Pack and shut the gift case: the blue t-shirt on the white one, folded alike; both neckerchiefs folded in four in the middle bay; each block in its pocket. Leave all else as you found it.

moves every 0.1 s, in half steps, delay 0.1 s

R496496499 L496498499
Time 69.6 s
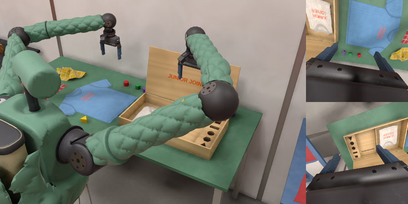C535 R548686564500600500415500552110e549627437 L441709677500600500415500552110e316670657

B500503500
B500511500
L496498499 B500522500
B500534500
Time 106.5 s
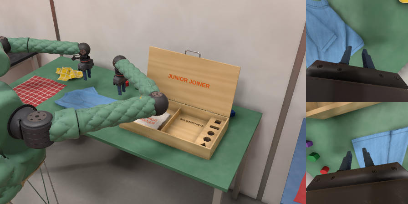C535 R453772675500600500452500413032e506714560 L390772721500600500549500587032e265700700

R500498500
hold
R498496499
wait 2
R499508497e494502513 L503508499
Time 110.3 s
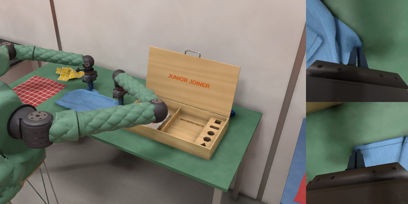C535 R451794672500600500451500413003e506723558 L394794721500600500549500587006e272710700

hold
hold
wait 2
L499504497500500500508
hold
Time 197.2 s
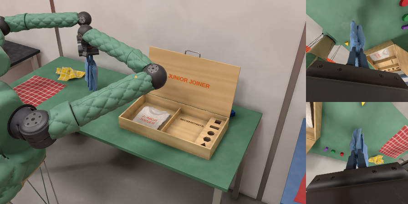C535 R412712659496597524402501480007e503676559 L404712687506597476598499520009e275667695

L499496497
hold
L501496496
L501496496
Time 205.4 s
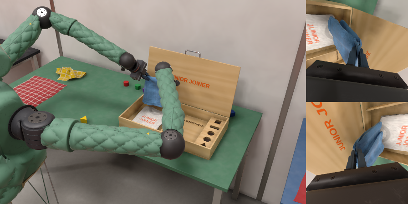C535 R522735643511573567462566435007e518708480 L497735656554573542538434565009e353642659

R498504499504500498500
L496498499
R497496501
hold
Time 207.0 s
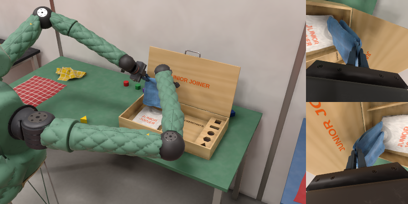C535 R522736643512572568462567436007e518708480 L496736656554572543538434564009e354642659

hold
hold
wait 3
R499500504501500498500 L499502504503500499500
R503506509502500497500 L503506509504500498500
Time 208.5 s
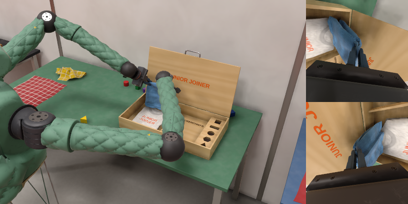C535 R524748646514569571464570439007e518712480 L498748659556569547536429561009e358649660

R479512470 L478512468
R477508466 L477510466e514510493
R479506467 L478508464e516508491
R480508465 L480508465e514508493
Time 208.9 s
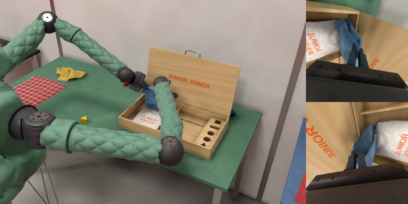C535 R521751640514569571464571439007e516712474 L495751654556569547536429560009e358648659

R479510467 L479510467e515512496
R479512467 L478512468e515514496
R479512467 L479512467497500501500e515514496
R479514467499500502500 L480514468
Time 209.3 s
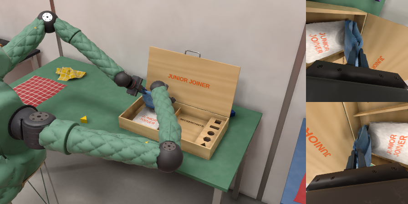C535 R517754633514569571464571439007e515712467 L491754646556569546536429561009e359648658

R480514468496500502500 L480514468497500501500
R480516468496500502500 L480516468496500502500
R483514472496500502500 L483514472496500502500
R485514476496500502500 L483514475496500502500
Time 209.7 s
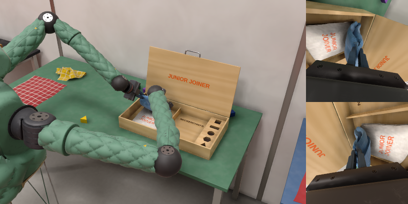C535 R513758625513571570463568437007e513712461 L487758639555571544537432563009e360649659

R488510482 L487510480
R490506486497500501500 L490506486
hold
L497498498
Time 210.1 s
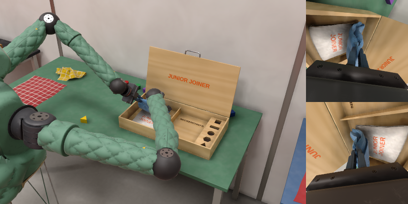C535 R511760623512572568462567436007e513712460 L485760636554572544538433564009e360650659

Le513508494
hold
L497496498500500500500
hold
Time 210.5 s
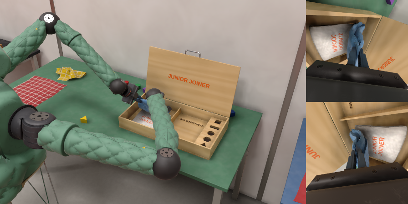C535 R511760623512572568462567436007e513712460 L486760636554572543538433564009e361649658

hold
R494502494 L493502496
R492508487499500502500 L491508489497500501500
R488514482496500502500 L488514482496500502500
R486518478496500502500 L487518480496500502500
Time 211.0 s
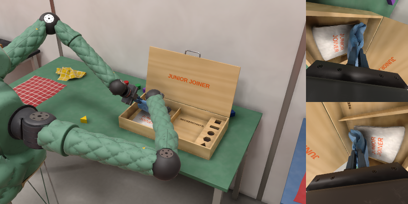C535 R511762621512573567461566435007e512712458 L485762634554573542538434565009e361651659

R485524476495500504500 L485524476495500504500
R484526473492500504500 L484526473492500504500e518524498
R483528472489500505500 L483528472489500505500
R482528473489500505500 L482528473489500505500
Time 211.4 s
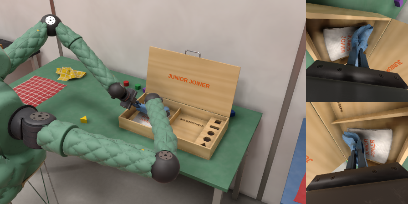C535 R508768616510576564460562432007e511712455 L482767629551576539540438568009e362653659

R484528477488500507500 L483530475488500507500
R486528478487500508500 L486528478486500510500
R486526481484500509500 L488526482484500509500
R488524482484500509500 L487524484484500509500e507530507
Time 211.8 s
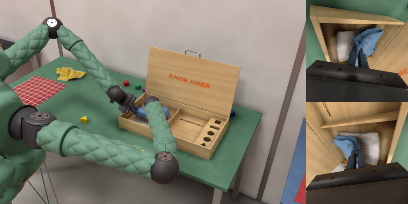C535 R505775611505582557456553427007e511713455 L479774624547583531544448573009e363659662

R489520488484498509500e507502522 L488520485484500509500e507528507
R490520486483498511500 L490518486483500511500e506530509
R493518488484500509500 L492520490484500509500
R492522490484500509500 L493522488483500508500
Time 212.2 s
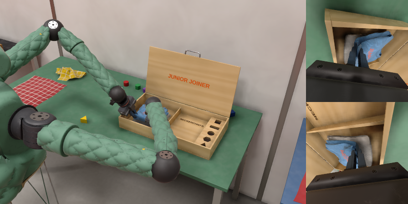C535 R504780608499589546454541421007e512713458 L478780621541589521547460579009e363663663

R491518492484500509500 L492518490486500507500
R493516493486500507500 L493514493487500508500
R497510493489500505500 L496512495491500506500
R498506496493500503500 L498508496493500503500
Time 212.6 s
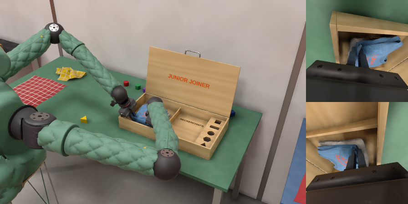C535 R503784606494593537451530418007e513714461 L477784620536593512549470582009e362668666

L495504497496500502500
L497504498
hold
hold
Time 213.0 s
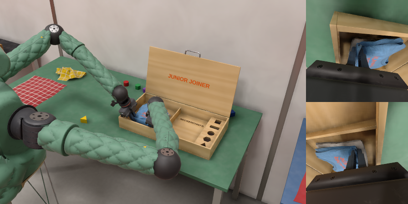C535 R503785606493593536451528417007e513714462 L477784619535593511549472583009e362669667

hold
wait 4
R496494499493500503517 L497496498493500503515
R496488499491500506500 L497490498489500505500
R497490501492500504500 L496492499492500504500e502516504
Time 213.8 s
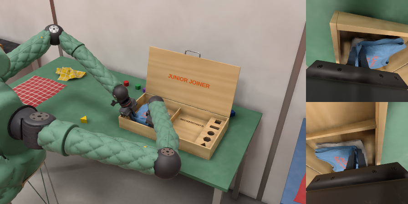C535 R502784606490594533451524416018e514714463 L477784619533594507549476584024e361670668

hold
hold
hold
hold
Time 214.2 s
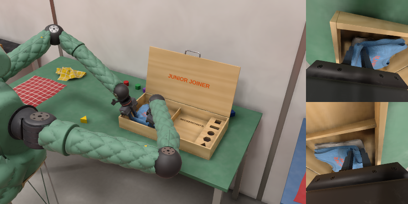C535 R503783606490595531450522416024e514714464 L477783619532594506550478584024e361669668

hold
hold
hold
L498498499
hold
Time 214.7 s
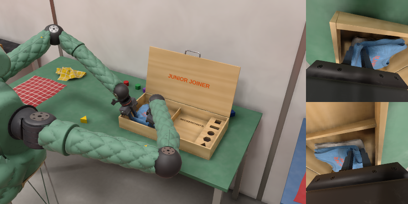C535 R503783606490595531450522416024e514714464 L477783619532594506550478584024e361670668

L497498501
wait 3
R496488495 L496488495499500502500
R493476493497500501500 L494476491498500503500
R491460492493500503500 L493462493495500504500
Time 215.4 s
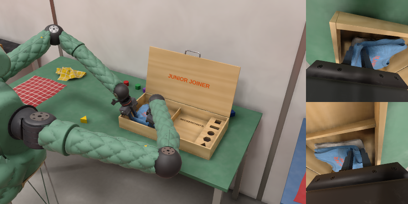C535 R502782605490595531450522416024e514714463 L477782619531595505550479584024e360669668

R493450496491500506500 L492452494489500505500
R496444499487500508500 L497446498486500507500e490512512
R499446502484500509500e510488535 L499446502484500509500e493514510
R501444503483500511500 L501444503484500509500
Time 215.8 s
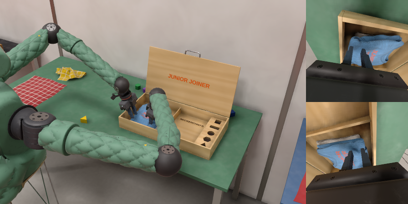C535 R502772605485596523449513415024e515711467 L476772618527596498551488585024e356668671

R501446503484500509500 L501448503484500509500
R498458503488500507500 L499460502488500507500
R499474502492500504500 L499474502493500503500
R497486501 L498486499496500502500
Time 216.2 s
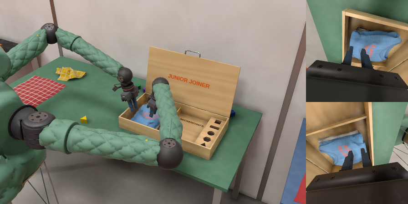C535 R502763606479597513449501414024e516710472 L477763619521597488551499586024e354670673

hold
hold
L497496501
hold
hold
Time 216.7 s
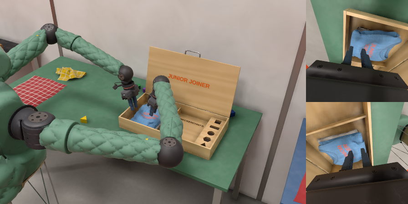C535 R502762606479597513449500414024e516710472 L477762619521597487551501586024e353671674

B500503500
B500510500
B500520500
B500531500
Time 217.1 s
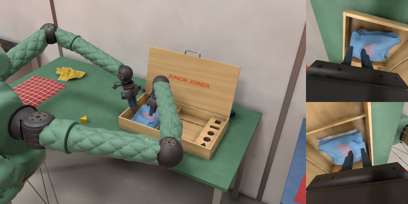C535 R500763607479597513449500414024e513710475 L475762620520597487551501586024e349670676

R492492502 B500541500
B501551499
B501557499
B500563501
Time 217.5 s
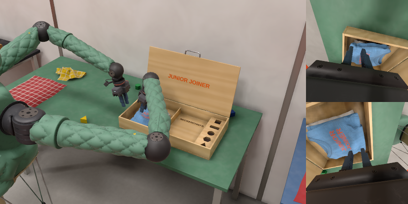C535 R481762619479597513449500414024e495710486 L455762632521597487551501586024e332670687

L499500497 B500566502
B500566501
B499568501
B499565502
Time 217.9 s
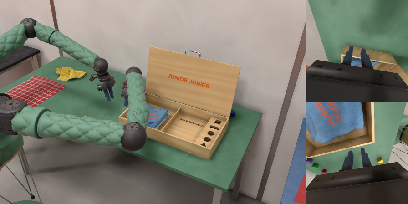C535 R459762632479597513449500414024e470710501 L434762646521597487551501586024e307671702

B500561502
B500556501
B500551500
B500542500
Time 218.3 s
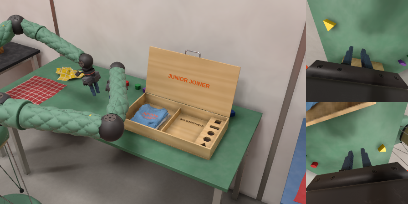C535 R435762647479597512449500414024e450710514 L409762660521597487551501586024e286671714

B500533501
B500521501
B500510500
hold
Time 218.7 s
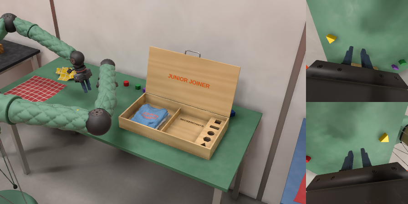C535 R426762653479597512450500414024e441710519 L400762666521597487550501586024e278671719

hold
hold
hold
hold
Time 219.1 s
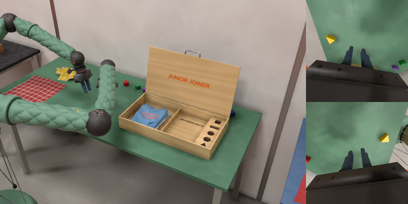C535 R427762653479597513449500414024e441710519 L401762666521597487550501586024e277671720

hold
hold
hold
hold
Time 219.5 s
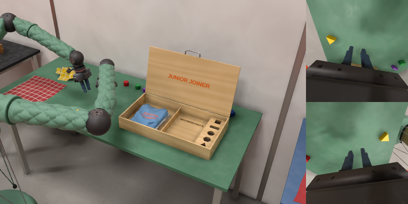C535 R427762653479597513449500414024e441710519 L401762666521597487550501586024e277671720

R482494505498500499516 L478492507500500500516
R464490515499500497500 L456486519502500501500
R446484524498500496500 L434482531502500504500e458490523
R436482527498500496500 L420480538502500504500e446484527
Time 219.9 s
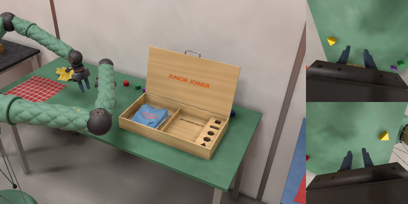C535 R421761655480597512449500414040e442710523 L393761669519597488550500586040e270668723

R429482532498498496500 L409476543502500504500e434484531
R425484534496498495500 L403476546504500505500e427486531
R425484534497500493500 L403478546503500507500e425490530
R423484533499500494500 L401480547503498507500e421490529
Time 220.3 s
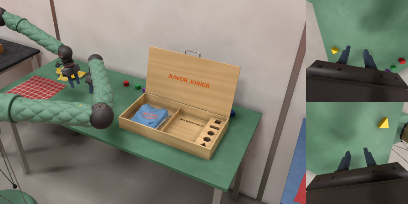C535 R407758662483598509450500413040e443709535 L376757678517598490550500586040e252662730

R425484534498500496500 L400482549504498505500e419490525
R425486534496498495500 L399484551504500505500e415492523
R425488534496498495500 L399486551503500507500e416498521
R427490534498500496500 L402488550503500507500e419500518
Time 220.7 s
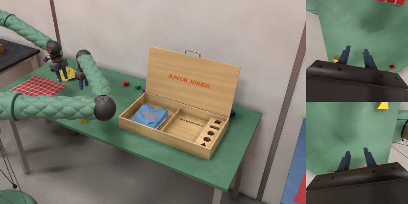C535 R391756669487599507450500413040e444708550 L354754688514599493550500587040e232658735

R427492534498500496500 L403492549503500507500e417504517
R426494535496500495500 L401494552503500507500e411506515
R426496535496500495500 L401494555e409506511
R429496535498500496500 L401496555502500504500e408510509
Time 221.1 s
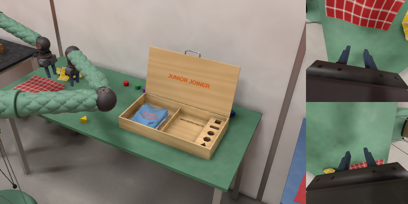C535 R374755677491600505450500413040e443707567 L331752701509599494549500587040e210657737

R429496535499498497500 L401498552504500505500e407514506
R430496533498498496500 L405498550e411516501
R430498533498500496500 L405498552502500504500e407518499
R432498534498500496500 L405498552502500504500e410520495
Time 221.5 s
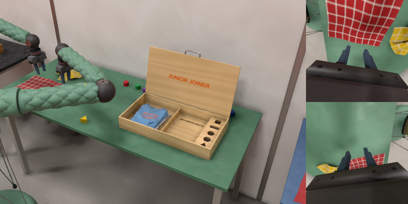C535 R361755684494600503451500413040e439706584 L313752711507600496549500587040e188659737

R434498535 L404500554502498504500e409522493
R432496534499500497500 L403500553502498504500e410522488
R433496532498500496500 L403500553501500506500
R433498532498500496500 L404500554504500505500
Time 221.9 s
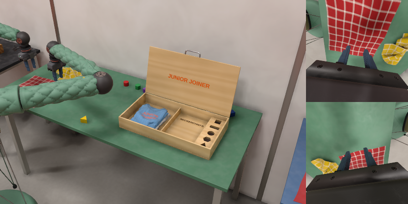C535 R344755693497600501451500413040e433705601 L289753724504600497549500587040e165664733

R437498533499500497500e465496575 L407502554504500505500e420528480
R439498531499500497500 L408502552e424526476
R445496528499500497500 L416502547502500504500e432530479
R453496524499500497500 L430502540502500504500e449524483
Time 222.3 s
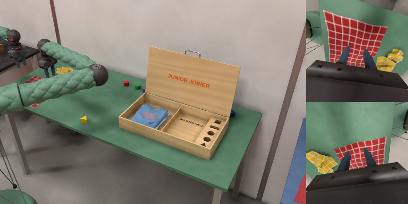C535 R332755699499600500451500413040e426703616 L272754735502600499549500587040e146670727

R466498516 L447502530e463522487
R477498509 L465500520e473528494
R491498503500500500500 L482498509e492522502
Le506510506
